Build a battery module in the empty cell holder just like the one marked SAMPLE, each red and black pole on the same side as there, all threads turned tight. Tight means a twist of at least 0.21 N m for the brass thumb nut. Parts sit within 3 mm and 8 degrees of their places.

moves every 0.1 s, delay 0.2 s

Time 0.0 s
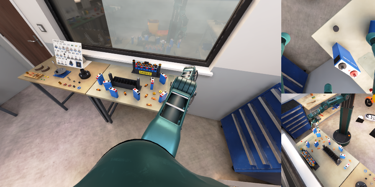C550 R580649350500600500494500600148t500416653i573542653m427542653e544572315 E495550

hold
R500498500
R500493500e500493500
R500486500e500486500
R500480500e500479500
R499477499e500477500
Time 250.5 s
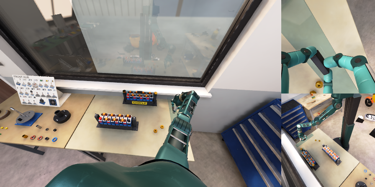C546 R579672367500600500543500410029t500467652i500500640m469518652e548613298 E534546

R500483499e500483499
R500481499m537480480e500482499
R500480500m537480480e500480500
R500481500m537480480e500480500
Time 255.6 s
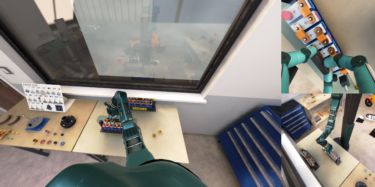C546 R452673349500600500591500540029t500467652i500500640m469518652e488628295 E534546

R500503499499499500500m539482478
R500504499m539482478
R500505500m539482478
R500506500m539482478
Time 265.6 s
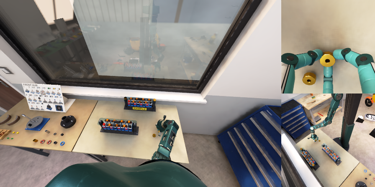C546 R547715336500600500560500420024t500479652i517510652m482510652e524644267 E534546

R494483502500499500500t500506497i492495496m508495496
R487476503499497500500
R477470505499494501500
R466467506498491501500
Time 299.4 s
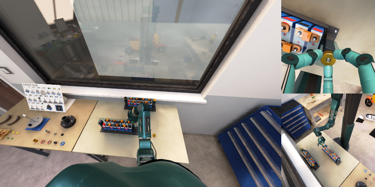C546 R489681340500600499595500470023t500480652i517510652m483510652e507644273 E534546

R500499500501520500500
R500499500500520500500
R501499500500520500500
R501499500500519499500
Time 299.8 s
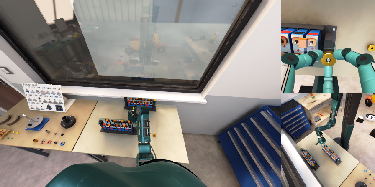C546 R489681340500600500582500443022t500481651i517510651m483510651e506646268 E534546

R500499500500519499500
R500499500500520500500
R501499500500520500500
R501499500500518500500
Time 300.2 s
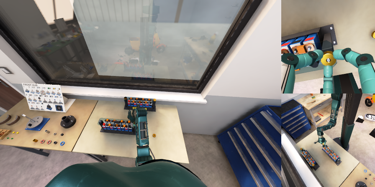C546 R490681340500600499561500421022t500481651i517510651m483510651e505646265 E534546

R500499500501511500500
Rt500518491i477486485m523487486
Rt500519490i475485483m524486484
Rt500522488i472484480m527485482
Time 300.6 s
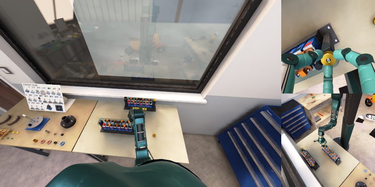C546 R490681340500600500540500408022t500481651i517510651m483510651e504647263 E534546

Rt500524486i470482477m530483479
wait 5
R501498500
hold
hold
Rt500512494i483490490m516491491
Rt500499500i499500500m501500500
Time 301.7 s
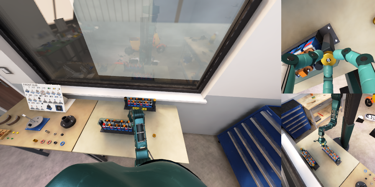C546 R490681340500600500540500408022t500481651i517510651m483510651e504647263 E534546

Ri501500500m499500500
Rt500499500i501501500m499501500
Rt500499499i501501499m499500499
R500500499t500498499i502501499m499501499
R500500499499500500500t500498500i502501500
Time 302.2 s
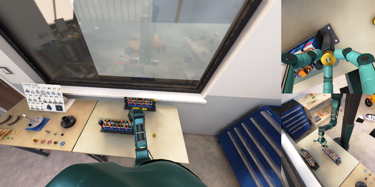C546 R490680341500600500540501408027t500479652i519511652m480511652e504647263 E534546

hold
R500500500500491500500m499501500
R500501500500475500500t500498501i502501501m498501501
R500500500500464500500t500498501
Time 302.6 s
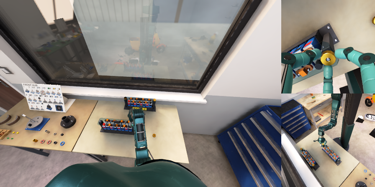C546 R489680340500600500542500409030t500477651i520512652m480512651e504647264 E534546

R500500500500461500500t500498501
R500500500500461500500i501501500
R500500500500461501500t500499500m499501500
R500499501500461501500t500499500
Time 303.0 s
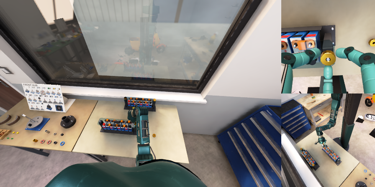C546 R489680340500600500577500437034t500475652i522513652m478513652e505646268 E534546

R501499501500461500500
R500500500500470500500
R500500500499486500500
R500500500499496500500
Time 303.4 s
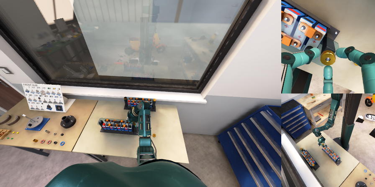C546 R490680340500600500600500497036t500474652i523513652m477513652e507642276 E534546

hold
hold
hold
hold
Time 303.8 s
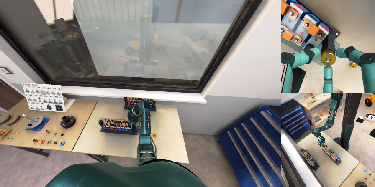C546 R489680340500600500600500505036t500474652i523513652m477513652e507641278 E534546

R500501501
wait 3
R500500499t500505500i496498500m504498500
R500500499501502500500t500510500i491495500m509495500
R500500499501509500500t500504499i496497499m504498499
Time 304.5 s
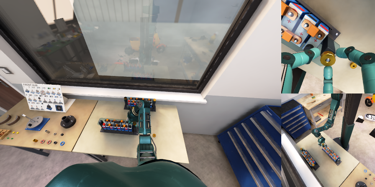C546 R489680341500600499600500505036t500474652i523513652m477513652e507641278 E534546

R500500500500516500500t500512495i485491493m515491493
R500501500500519500500t500520488i474485482m525485483
R500500499500519500500t500523487i471483480m529484480
R499499499500519500500t500517491i479488487m521488487
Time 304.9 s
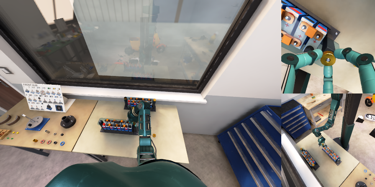C546 R489681340500600500600500492025t500480652i518510652m482511652e507642276 E534546

R499499500500520500500t500520490i476486485m524486485
R499499500500520500500t500522488i473485482m527484482
R499499500501520500500t500525486i471483479m529483479
R499499500501520500500m529483479
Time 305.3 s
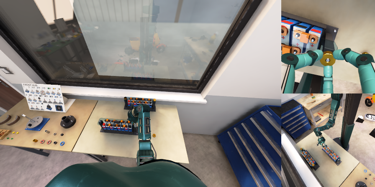C546 R489681340500600500593500463022t500481651i517510651m483510651e506644271 E534546

R499499500500520500500
R499499500500520500500t500524486m529483479
R499499500500520500500
R499499500500520500500
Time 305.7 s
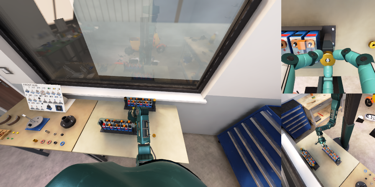C546 R489681340500600500577500437022t500481651i516509651m483510651e505646267 E534546

R499499500500520499500
R499499500500520499500
R499499501500519500500
R500499501501512500500
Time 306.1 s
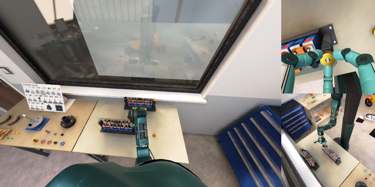C546 R489681340500600500556500417022t500480651i516509651m483510651e504647264 E534546

hold
R501499500500502500500
Ri469481478
hold
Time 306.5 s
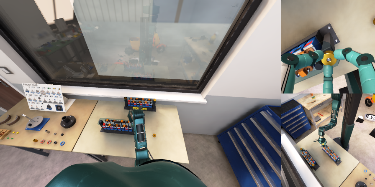C546 R489681340500600500541500409021t500482651i518510651m484509651e504647263 E534546

hold
Rt500512495i483490491m515491492
Rt500499500i499500500m501500500
Ri501500500m499500500
Rt500499500i501500500m499501500
Rt500499499i501501499m499500499
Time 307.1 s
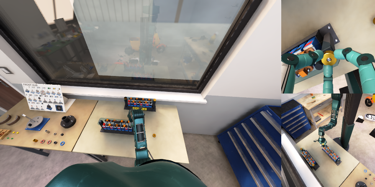C546 R489681340500600500540500409023t500481651i519511652m483510651e504647263 E534546

Rt500498499i502501499m499501499
hold
Ri501501500
hold
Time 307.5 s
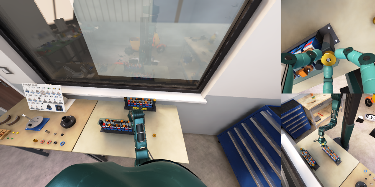C546 R489681340500600500540500408029t500478651i520512651m481511651e504647263 E534546

hold
R500496500
R501492500
R505488499500499500500
R511486498499498500500t500495501i503502501m496503501
R522491496498495499500t500494502i504502501m495503502
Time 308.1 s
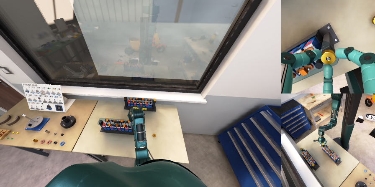C546 R490679340500600500540500408030t500477650i521512651m480511651e504647264 E534546

R532498493498493499500
R542508490498492500500t500497501m497502501
R547515488498490500500
R549519486499490500500
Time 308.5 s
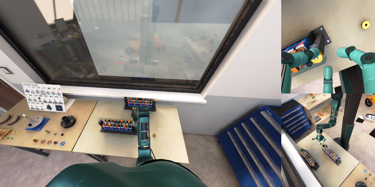C546 R499675338501600498546498411039t500472652i524514652m476514652e507647264 E534546

R548520485501491500500
R543518485501492500500
R536515487502494500500
R525511491502496500500
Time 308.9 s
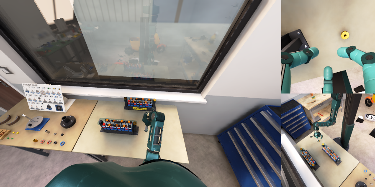C546 R519683332500600498558498419041t500471652i525514652m475515653e512648260 E534546

R515507494
R507503497500499500500
hold
hold
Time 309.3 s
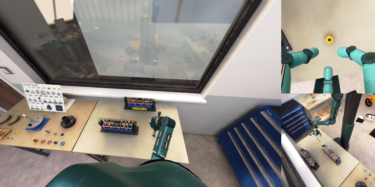C546 R531688328500600500563500423041t500471652i525514652m475515653e515648257 E534546

hold
hold
R500502500
R500508500e500508500
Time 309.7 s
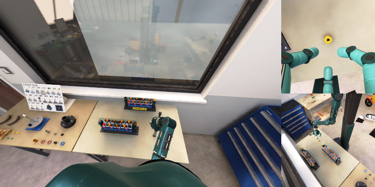C546 R532688327500600500564500423041t500471652i525514652m475515653e515648257 E534546

R500517500e500517500
R500523500e500522500
R500526500e499522499
R500524500e499521499
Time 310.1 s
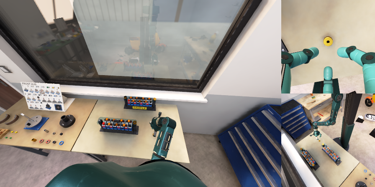C546 R532689327500600500564500423041t500471652i525514652m475515653e515647257 E534546

R500520500e500520500
R500519500e500520500
R500518500e500520500
R500512500e501519501
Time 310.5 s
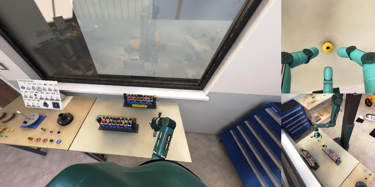C546 R532690327500600500564500423041t500471652i525514652m475515653e515647256 E534546

hold
hold
hold
hold
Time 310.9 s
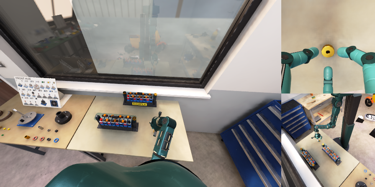C546 R532688327500600500564500423041t500471652i525514652m475515653e515648257 E534546

R500501500
R500502500
R500503500
R500506500
R500510500
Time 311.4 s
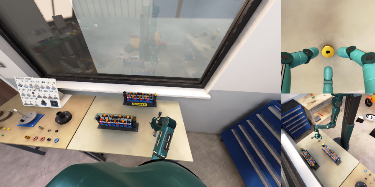C546 R532688327500600500564500423041t500471652i525514652m475515653e515648257 E534546

R500512500500500499500
R500512501
R500511500
R501508500
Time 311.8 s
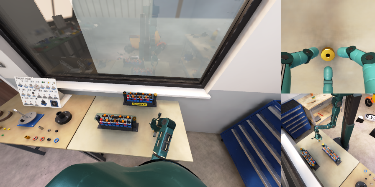C546 R532692327500600500564500423041t500471652i525514652m475515653e515649256 E534546

R501505500
hold
hold
Rt500503500i497498500m503498500
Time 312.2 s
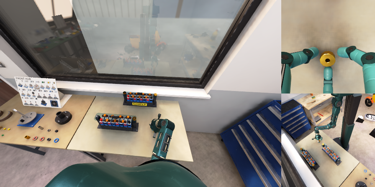C546 R532696327500600500564500423041t500471652i525514652m475515652e514649255 E534546

Rt500505500i496498500m504498500
hold
Rt500504500i496498500m504498500
Rt500504500i496498500m504498500
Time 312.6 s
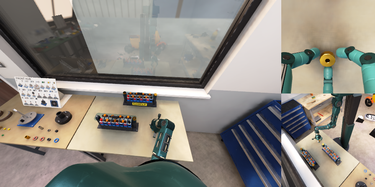C546 R532696327500600500564500423035t500474652i522513652m477513652e514649255 E534546

Rt500504500i496498500m504498500
Rt500505500i496498500m504498500
Rt500499500i496498500m504498500
Rt500502499i497498499m503498499
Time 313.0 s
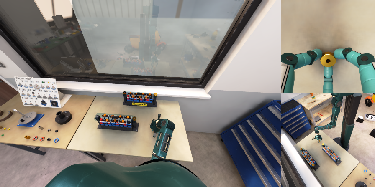C546 R532696328500600500564500423026t500479653i518511653m481511652e514649255 E534546

Rt500505497i493496496m507496496
Rt500510496i490494494m510494494
hold
Rt500508497
hold
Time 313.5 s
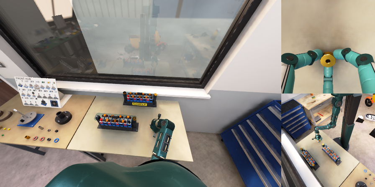C546 R532696327501600500564500423024t500479652i517510652m482510652e514649255 E534546

hold
R499495500
R499490502500499500500
R495482507500496500500
R489476512500493500500
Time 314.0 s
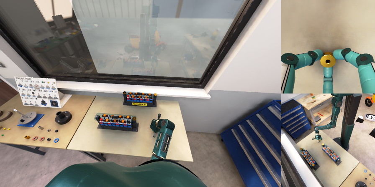C546 R532695327500600500564500423024t500480652i517510652m482510652e514649255 E534546

R481471520500488500500
R474468528500483499500
R467468533501481499500
R462469534501480499500
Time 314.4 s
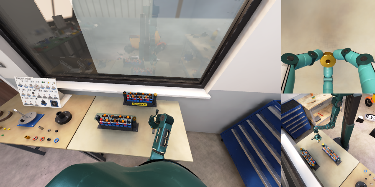C546 R527685333501600501572500431024t500480652i517510652m482510652e516647262 E534546

R460470532502480498500
R459471529502481498500
R457474524501483499500
R456477520501484500500
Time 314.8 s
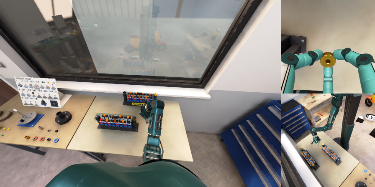C546 R512671348503600503589498455024t500480652i517510652m482510652e514640279 E534546

R454481515500485500500
R452484510499487500500
R449487505498488500500
R446489501497488501500
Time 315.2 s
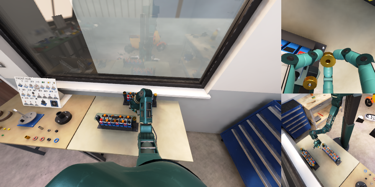C546 R492661357504600505598497479024t500480652i517510652m482510652e507633292 E534546

R443491497496488501500
R441492494497489501500
R441493491498490501500
R440494489498490501500
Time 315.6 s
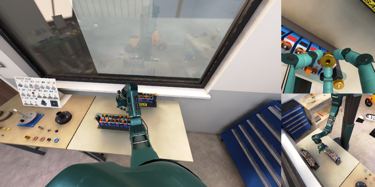C546 R468656359503600500600497498024t500480652i517510652m482510652e495626299 E534546

R440494488499491502500
R441494487499492502500
R444496486500493502500
R448498487502494502500
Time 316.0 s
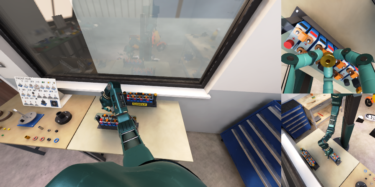C546 R442654354502600498599498513024t500480652i517510652m482510652e481619301 E534546

R459502489502495502500
R472505491501496501500
R486507495501498501500
R495507499
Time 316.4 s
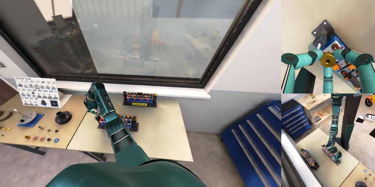C546 R419653349501600499597499522024t500480652i517510652m482510652e469613300 E534546

R500505500
R500501500
hold
hold
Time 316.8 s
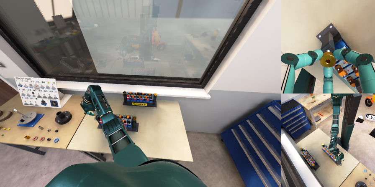C546 R415656348500600500597500524024t500480652i517510652m482510652e467613299 E534546

R500500500
R500502500501500501500i491495496m510493496
R501504500m510493496
R501506500501499501500m510493495
R500507500501499501500
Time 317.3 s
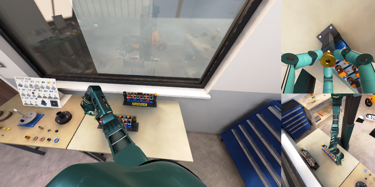C546 R415657348500600501597500524024t500480652i517510652m482510652e468613298 E534546

R500507500
R500505500m509493495
R500503500
Rm509493495
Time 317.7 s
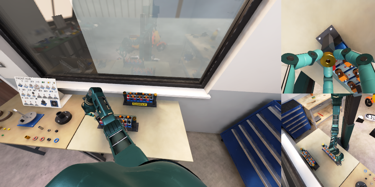C546 R415660348499600502597501525024t500480652i517510652m482510652e468615298 E534546

R500501500m509493495
Rm509493495
Rm509493495
R500501500500503500500m509493496
R500500500500517500500m509493496
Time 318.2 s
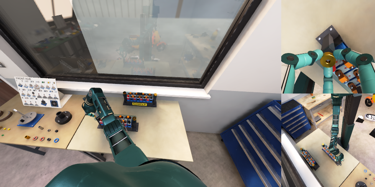C546 R415660348499600502597501525024t500480652i517510652m482510651e468615298 E534546

R500500500500532500500m509493496
R500500500500538500500m510493495
R500500500501539500500m510493495
R500500500501540500500m509493495
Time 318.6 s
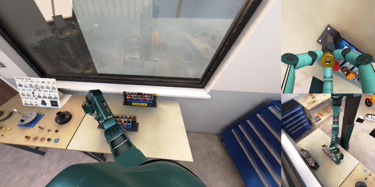C546 R415660348499600502600501493024t500480652i517510652m482510652e469619294 E534546

R500500500501537500500t500506498i493496497m507495497
R500500500500522500500t500502499i498499499m502498499
R500500500500508500500t500499500i501500500m499500500
R500500500t500499500i501501500m499501500
